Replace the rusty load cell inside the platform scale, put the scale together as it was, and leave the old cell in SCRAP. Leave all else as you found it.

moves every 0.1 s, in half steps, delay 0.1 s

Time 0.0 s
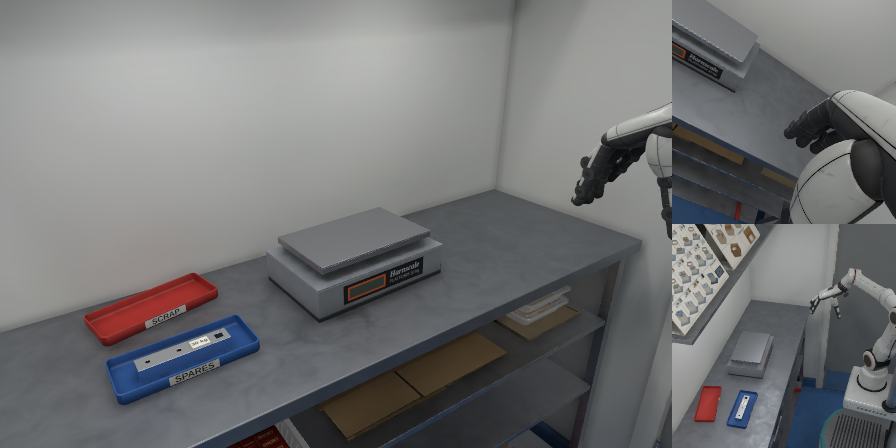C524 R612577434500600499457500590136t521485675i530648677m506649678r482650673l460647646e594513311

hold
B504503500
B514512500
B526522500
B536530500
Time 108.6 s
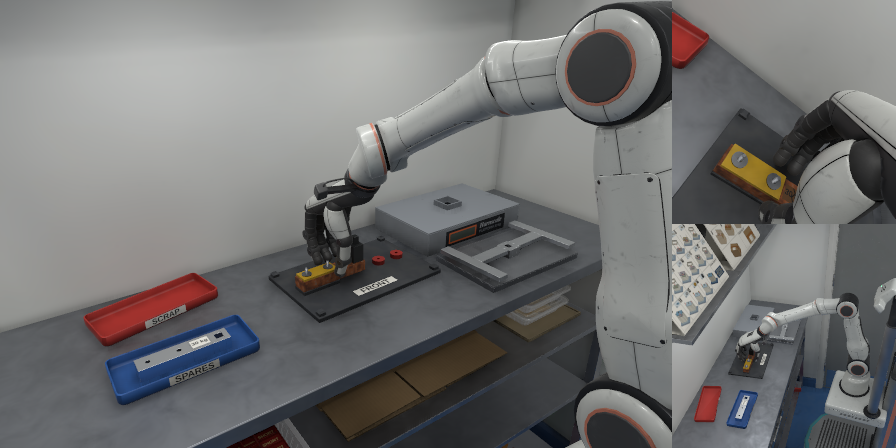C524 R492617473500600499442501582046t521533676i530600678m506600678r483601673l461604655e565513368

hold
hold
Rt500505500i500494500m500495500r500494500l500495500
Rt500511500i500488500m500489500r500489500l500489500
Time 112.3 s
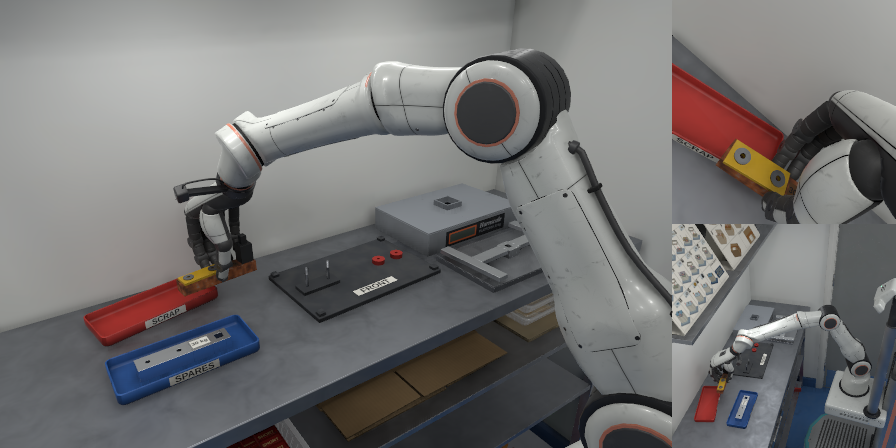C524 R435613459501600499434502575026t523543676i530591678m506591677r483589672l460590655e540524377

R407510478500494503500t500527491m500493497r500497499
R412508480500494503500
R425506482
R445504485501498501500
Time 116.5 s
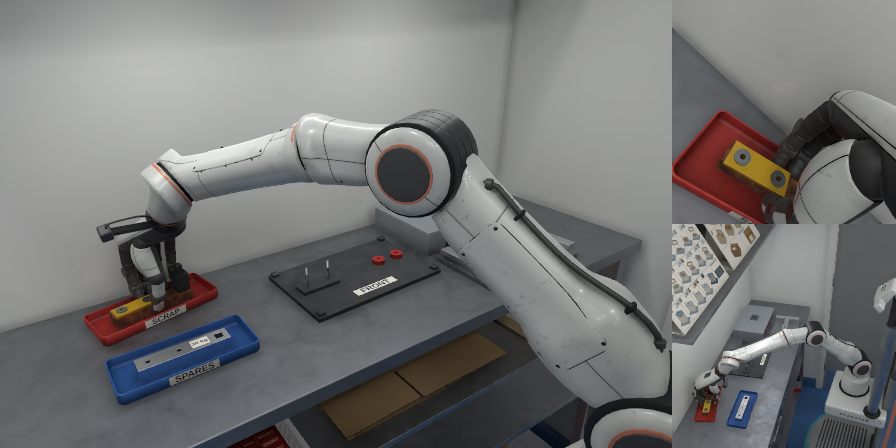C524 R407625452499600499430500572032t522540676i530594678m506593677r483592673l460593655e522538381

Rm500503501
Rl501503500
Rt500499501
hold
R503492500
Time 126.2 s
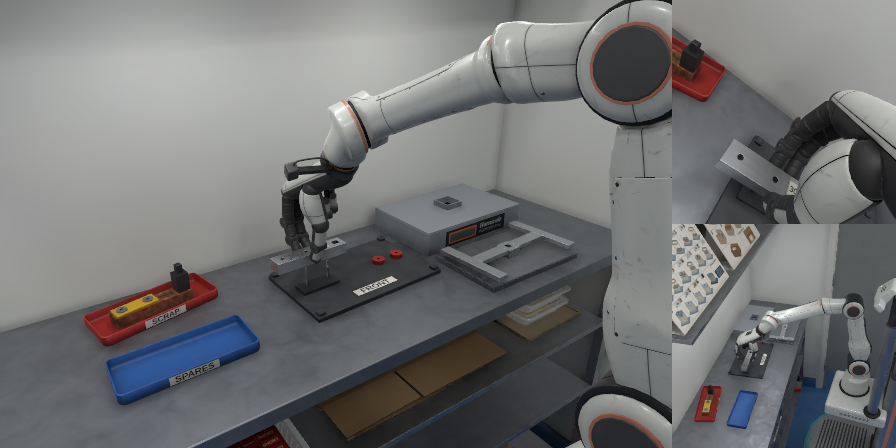C524 R484605465500600500443500582026t521543676i534591678m509590678r486560579l469559572e567511361

R538502535
R534508528
R523508520501500499500
R510508507
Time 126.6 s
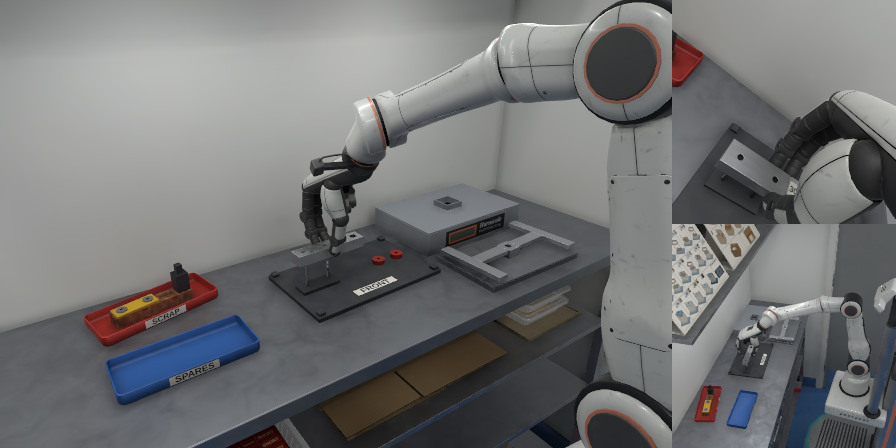C524 R492607473500600501443500582026t521543676i534591678m509590678r486560579l469559572e568511364

R503504500
hold
hold
hold
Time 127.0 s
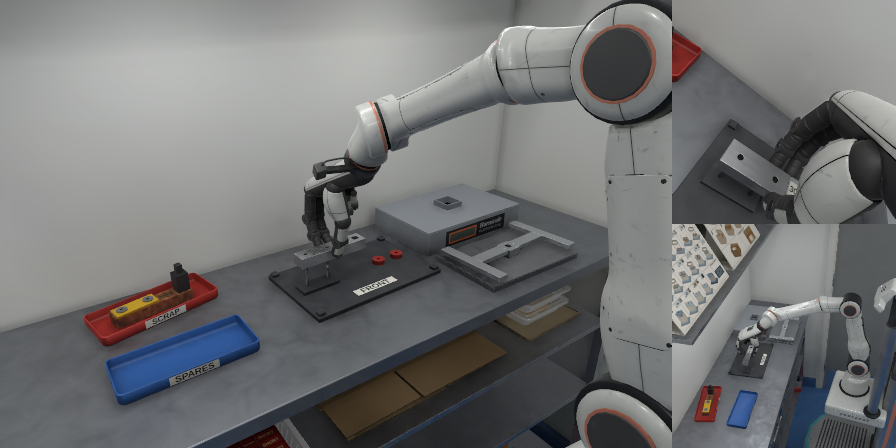C524 R492608473501600501443500582026t522543676i534591678m509590678r486560579l469559572e567512364

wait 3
R503498497
R503500497
R501502496
R501504496
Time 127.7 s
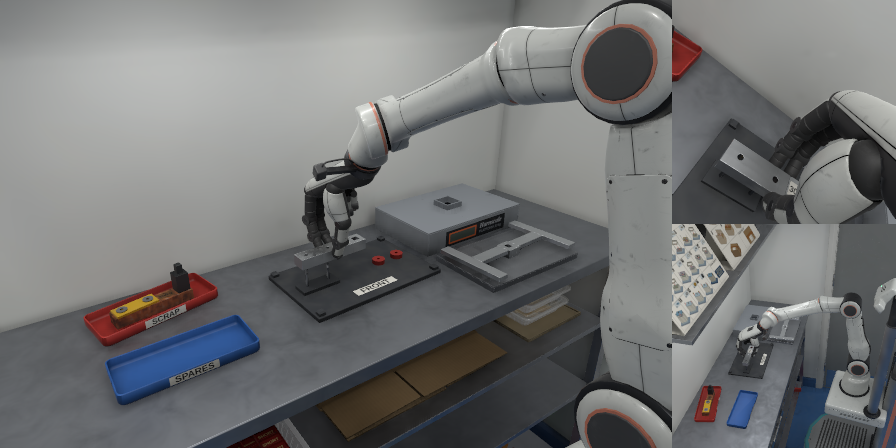C524 R492608473501600501443499582026t522543676i534591678m509590678r486560579l469559572e568512364

R501506499
hold
R501500499
R501500499
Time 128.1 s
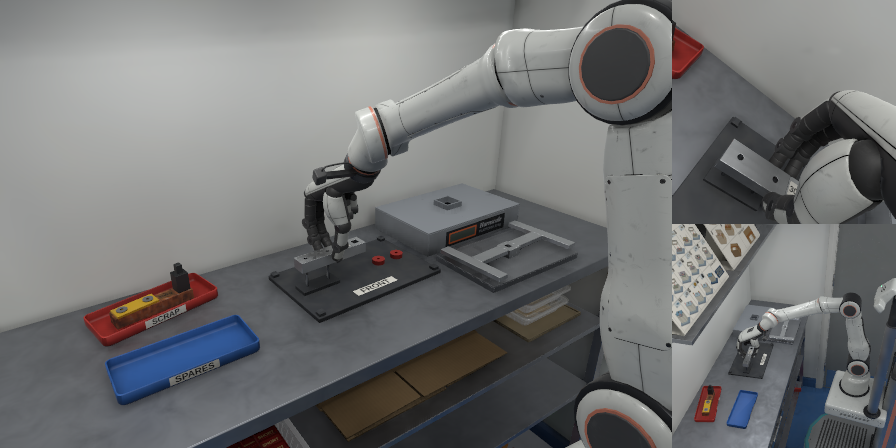C524 R492610473501600501443500582026t522543676i534591678m509590678r486560579l469559572e567512365

R501500499
R501500499
R501502499
R501504499
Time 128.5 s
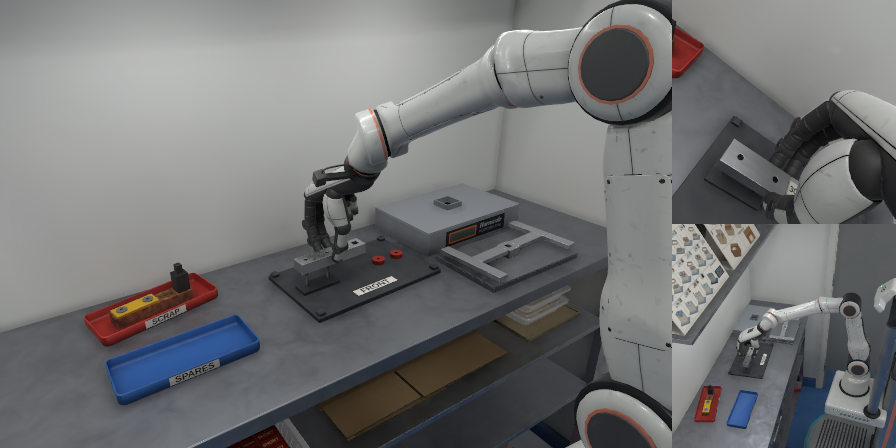C524 R492611473501600501443500582026t522543676i534591678m509590678r486560579l469559572e567512365

R503506500
R504506499
R503508497
R501508499
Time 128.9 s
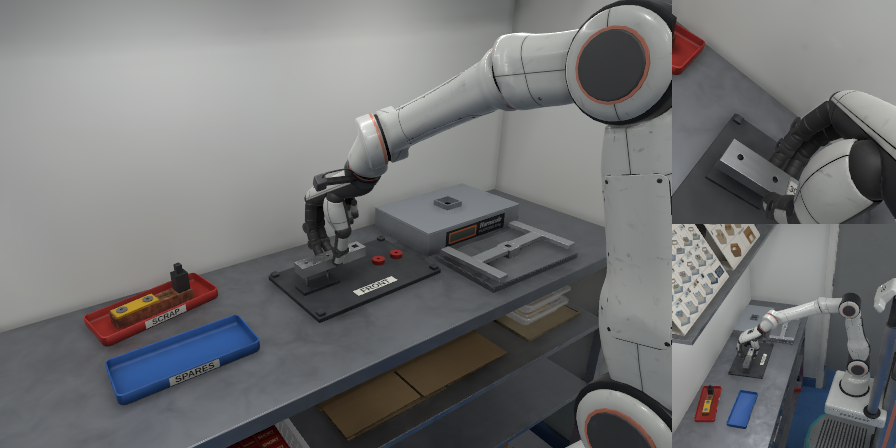C524 R492613473501600501443499582026t522543676i534591678m509590678r486560579l469559572e567512365

R501508499
R501506499
R501506499
R501508499
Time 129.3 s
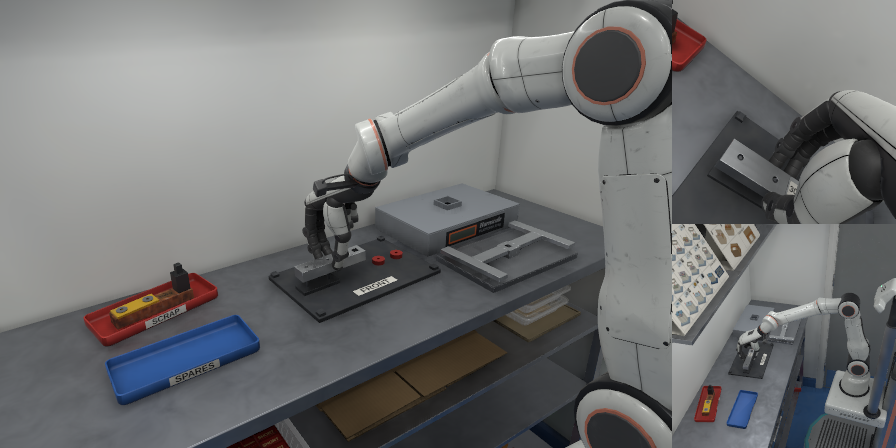C524 R492615473501600501443500582026t522543676i534591678m509590678r486560579l469559572e566512366

R501508499
R501506499
R504506499
R504506499
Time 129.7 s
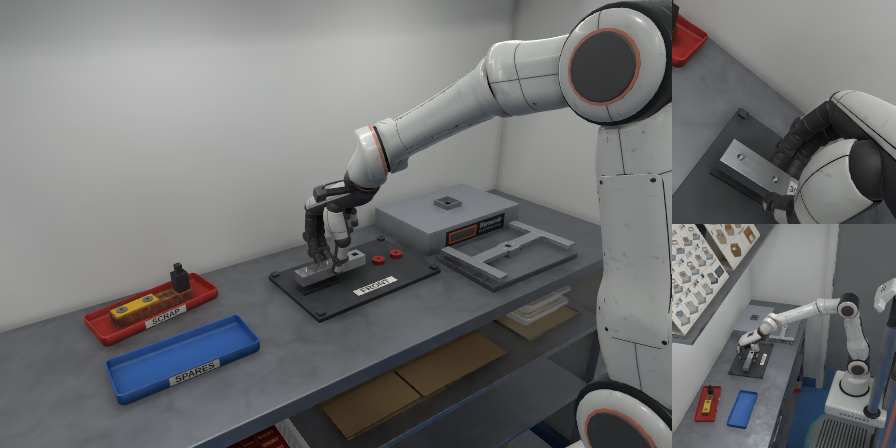C524 R492617473501600501443500582026t522543676i534591678m509590678r486560579l469559572e566512367

R501508499
R501508499
R501506499
R501504499
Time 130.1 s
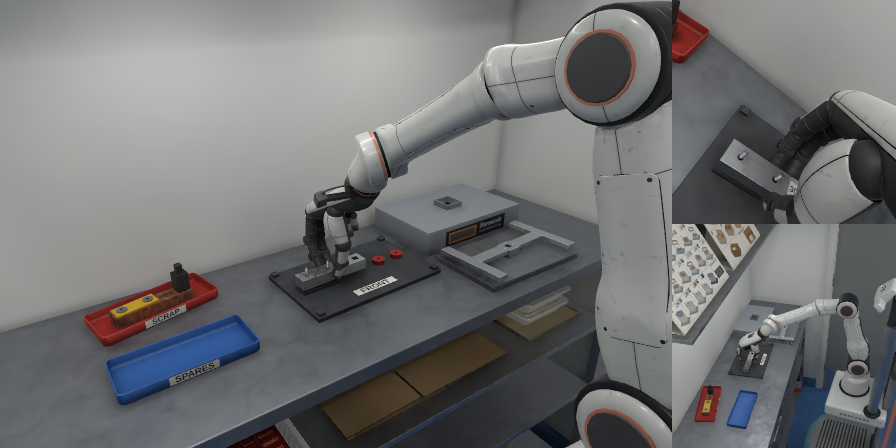C524 R492620473501600501443500582026t522543676i534591678m509590678r486560579l469559572e565513368

R501502499
R501500499
R503500497
R503502497
hold
R501496499
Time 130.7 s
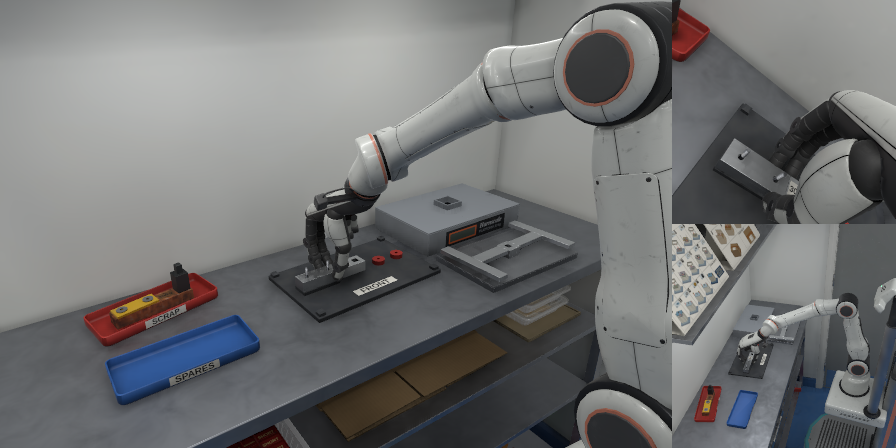C524 R492621473501600501443500582026t521544676i534591678m509591678r486560579l469559572e565513368

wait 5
Rt502527491i498486496m499485494r500501500
R503498500t501513496i499493498m500493497
Rt500499500i500501500m500500501r500499500
Rm500501500r500499500
Rt500499500i500502500m500502500
Rt500499500i500502500m500502499
Rt500497500i500503500m500503500
Rt500493500i500506500m500505500r500499503l500499502
Rt500495500i500504500r500498508l501497507
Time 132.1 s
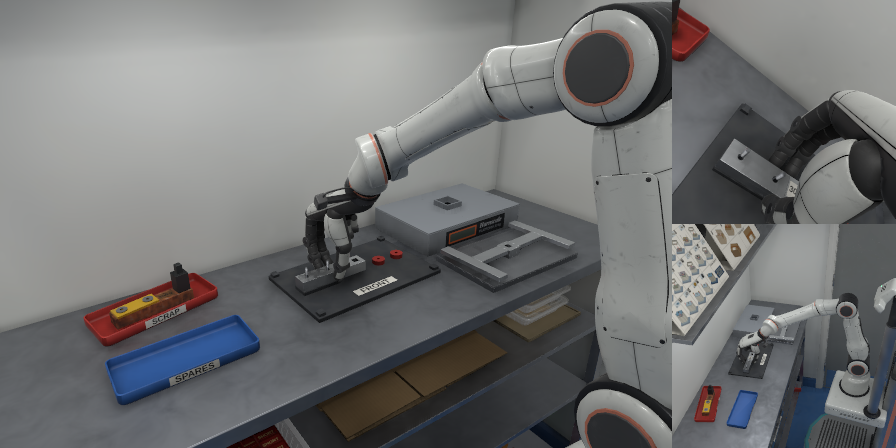C524 R492621473501600501443499582033t521540677i534594678m509594678r486560580l469559572e565513368

Rl501498505
Rl501498507
Rr500500503l501499506
Rr500500503l501499506
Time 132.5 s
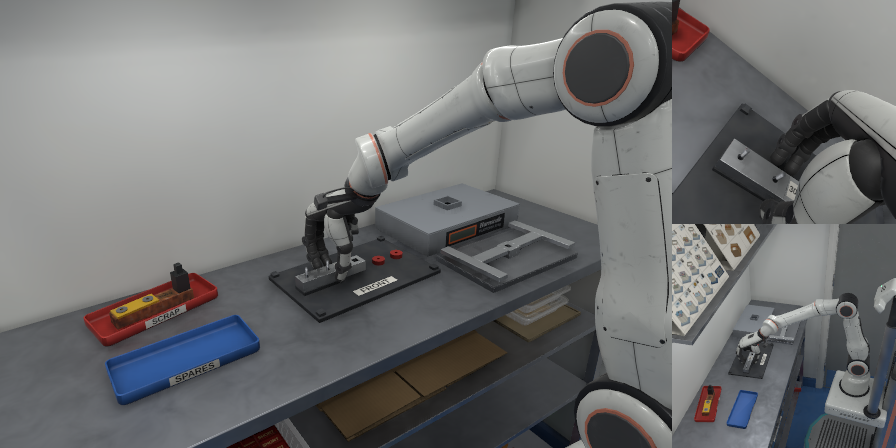C524 R492621473501600501443499582042t521535677i534598678m509598678r486558587l469556579e565513368

Rr500500503l500500503
Rr500500503
Rr500500503l500500501
hold
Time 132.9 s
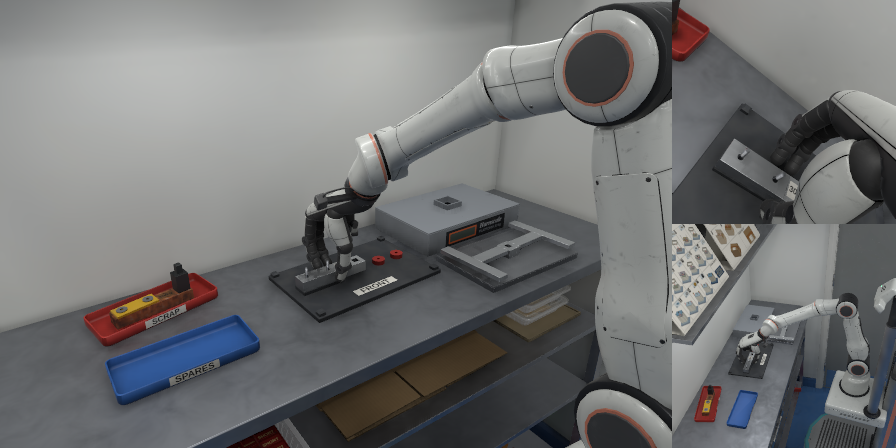C524 R492621473501600501443499582042t521535677i534598678m509598678r486557592l469556584e565513368

hold
R501482499
R501460499
R503442497
R501438499m500499500
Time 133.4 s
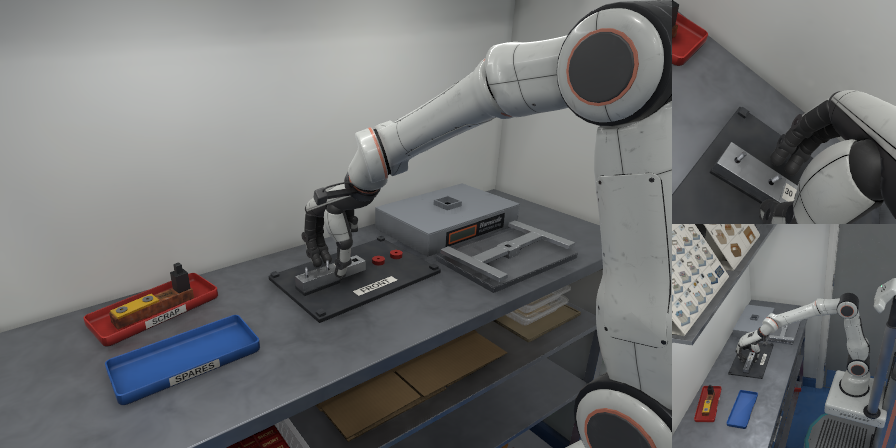C524 R492617473501600501443499582042t521535677i534598678m509598678r486557593l469555585e566512367

R486450494499498499500t500503500m500498500
R463468489t501509498i499497499m500495498r500500498l501500497
R435480483499496499500t500501500i500499500m499500500r500500501l501500500
R414486476499494501500t500497500m500502500
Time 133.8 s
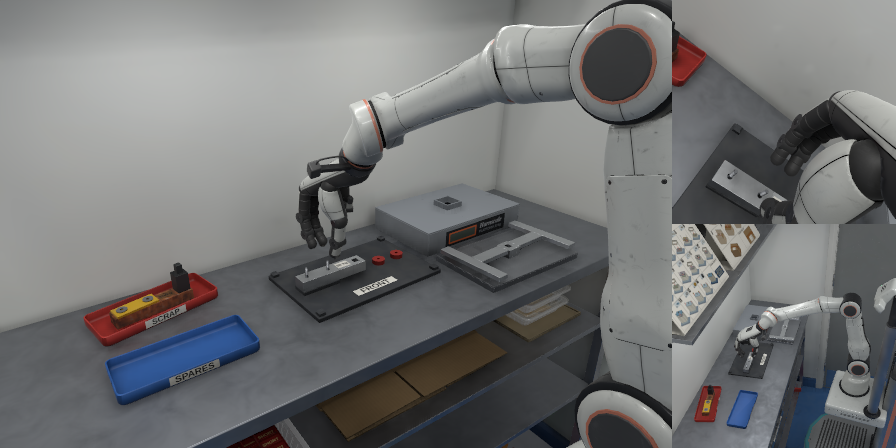C524 R489606471501600501442500582037t522538676i534597678m509596678r486557593l470555584e567512365

R402492473499494501500
R402492473499494501500
R401494475500494503500
R402494473500494503500
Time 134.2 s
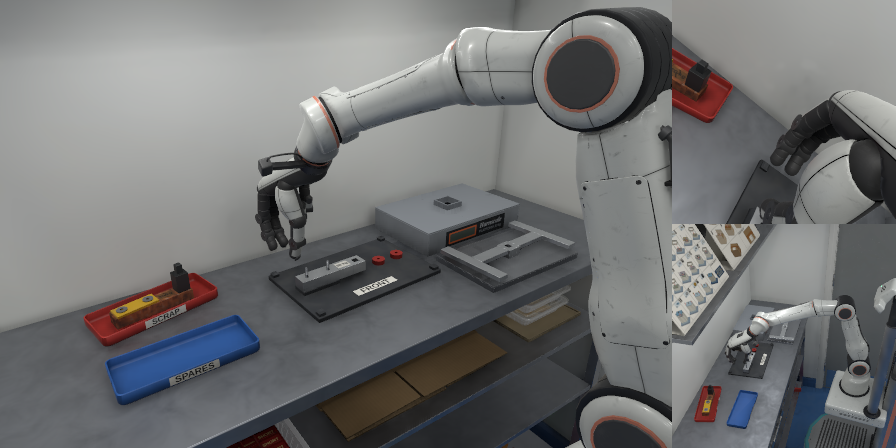C524 R468604466502600500439501579040t521536676i534597678m509597678r486557594l470555585e559514369

R402494473
R404494475500496503500
R404494475500494503500
R402494473500494503500
